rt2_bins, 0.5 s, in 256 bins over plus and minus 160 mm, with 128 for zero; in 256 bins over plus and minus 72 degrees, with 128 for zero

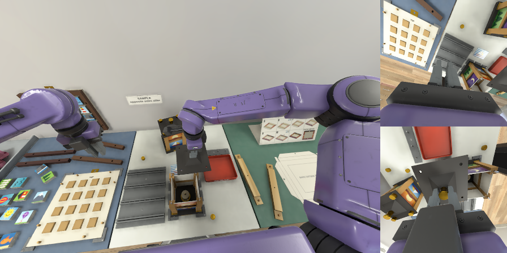R 403 -51 241, 1 0 -100, -100 -2 -1, 24. L 406 290 302, 0 0 -100, 22 -97 0, 14. Base. Camera 129 -9 701, 67 -8 -74, -11 -99 0

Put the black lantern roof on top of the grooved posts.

0 89 154 125 128 128 126 255 128 128 128 128 128 128 218 128 128 128
